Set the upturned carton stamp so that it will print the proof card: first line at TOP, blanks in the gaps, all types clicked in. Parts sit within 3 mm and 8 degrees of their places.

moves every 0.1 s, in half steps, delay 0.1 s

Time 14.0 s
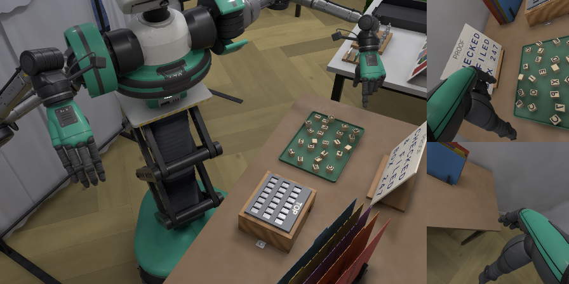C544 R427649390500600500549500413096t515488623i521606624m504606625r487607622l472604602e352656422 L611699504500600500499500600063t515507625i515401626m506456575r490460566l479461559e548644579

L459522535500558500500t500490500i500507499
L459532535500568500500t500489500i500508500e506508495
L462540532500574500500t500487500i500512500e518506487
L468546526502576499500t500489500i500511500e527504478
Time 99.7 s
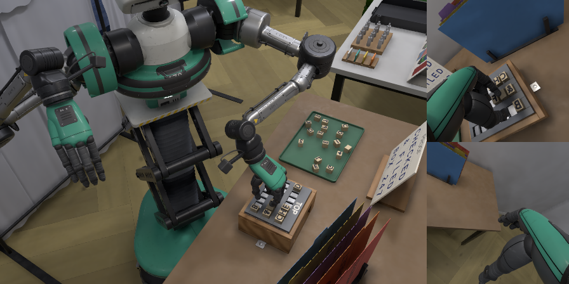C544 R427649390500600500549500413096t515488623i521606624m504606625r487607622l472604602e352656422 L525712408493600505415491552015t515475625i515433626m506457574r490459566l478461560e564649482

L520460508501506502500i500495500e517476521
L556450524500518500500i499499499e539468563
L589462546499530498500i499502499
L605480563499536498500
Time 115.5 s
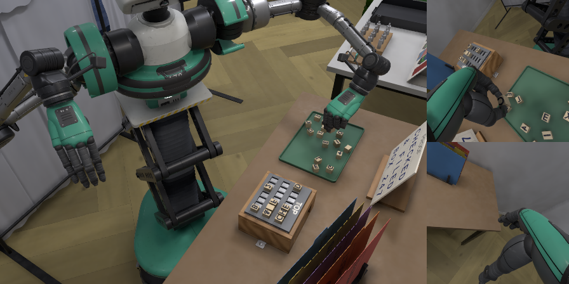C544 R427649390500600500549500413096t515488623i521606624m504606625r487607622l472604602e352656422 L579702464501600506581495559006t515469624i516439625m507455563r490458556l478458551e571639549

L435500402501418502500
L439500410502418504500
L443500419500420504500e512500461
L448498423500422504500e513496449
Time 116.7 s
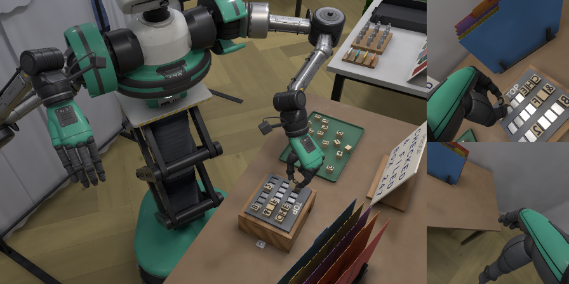C544 R427649390500600500549500413096t515488623i521606624m504606625r487607622l472604602e352656422 L544703413482598498430489570006t515469624i516439625m507455563r490458556l478458551e575643508

L493532490500474500500
L497518499500490500500
L498510501
L500504500
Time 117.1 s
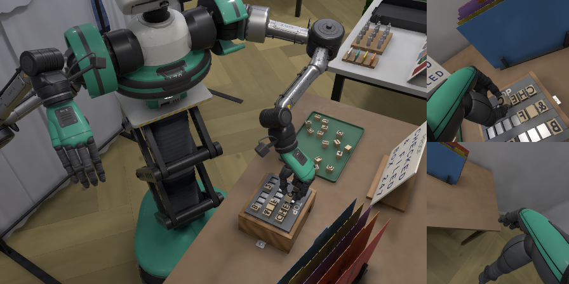C544 R427649390500600500549500413096t515488623i521606624m504606625r487607622l472604602e352656422 L542709409482598494416488553006t515469624i516439625m507455563r490458556l478458551e573646499

hold
hold
L501500502499498498500
L502500504496498497500
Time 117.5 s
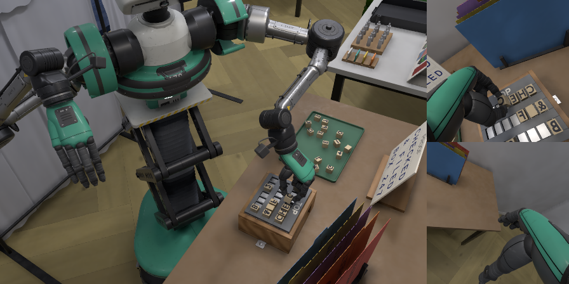C544 R427649390500600500549500413096t515488623i521606624m504606625r487607622l472604602e352656422 L542710409482598494416488553006t515469624i516439625m507455563r490458556l478458551e573646499

L502508504
L501516502
L500518500
L500514500
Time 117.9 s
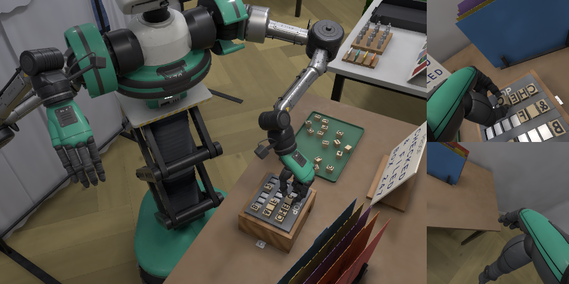C544 R427649390500600500549500413096t515488623i521606624m504606625r487607622l472604602e352656422 L542712409483598492415490552007t515469624i516439625m507455563r490458556l478458551e573647499

L501510502
L503506501
L504504500501500497500
L504504500502500495500
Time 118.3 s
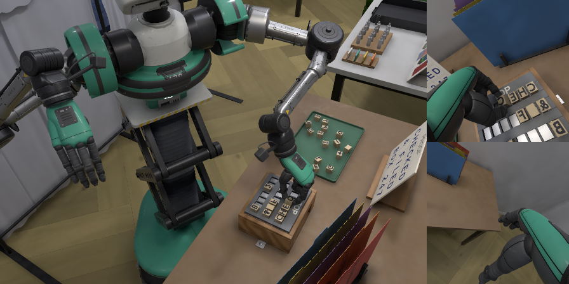C544 R427649390500600500549500413096t515488623i521606624m504606625r487607622l472604602e352656422 L542714410483598492415490552007t515469624i516439625m507455563r490458556l478458551e573648499

L497502499505500487500
L493502499508498479500
L492504497509500478500
L492504497508500480500
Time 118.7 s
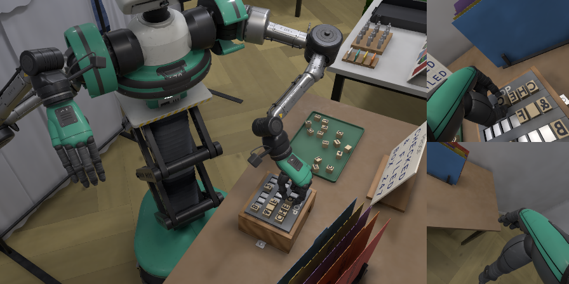C544 R427649390500600500549500413096t515488623i521606624m504606625r487607622l472604602e352656422 L542714410495600496414497552007t516469624i516439625m507455563r490458556l478458551e571648495

L495502498505500487500
hold
hold
L500502500t502490497i501509497r500499500
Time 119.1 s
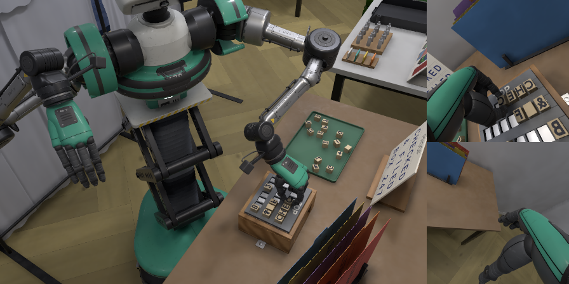C544 R427649390500600500549500413096t515488623i521606624m504606625r487607622l472604602e352656422 L542715409502600499415502552007t516469624i516439625m507455563r490458556l478458551e569649490

Lt500497499i500503499
Lt500501500i500499500r500501500
Lt500501500i500499500r500501500
Lt500502500i500499500
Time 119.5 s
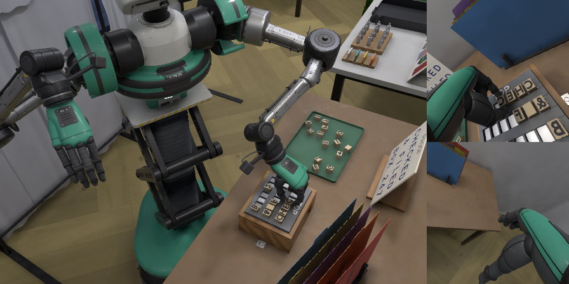C544 R427649390500600500549500413096t515488623i521606624m504606625r487607622l472604602e352656422 L542715409502600499415502552009t516470624i516438626m507455563r490458556l478458551e569649490

L500496500t500502500i500498500
L500488500t500504500i500497500
L498482501501500502500t500502500i500496500m500500502r500500502l500501501e503486501
L499480503503500507500m500501506l500501504
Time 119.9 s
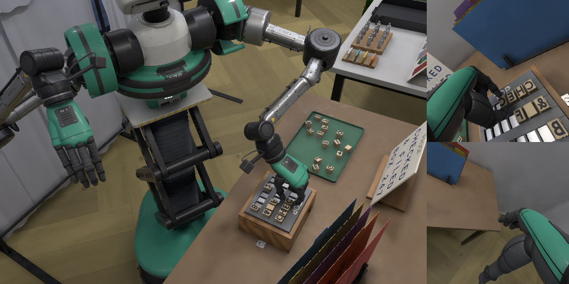C544 R427649390500600500549500413096t515488623i521606624m504606625r487607622l472604602e352656422 L542714409502600499415502552013t516473624i516435626m507455563r490458556l478458551e569648490

L497480504507500514500r500501506l500501503
L487486511510500515500m499500506r500501504l501501505
L476496516508500512500i499500500m499500502
L482506513503500507500m500500502r500500502l500500503
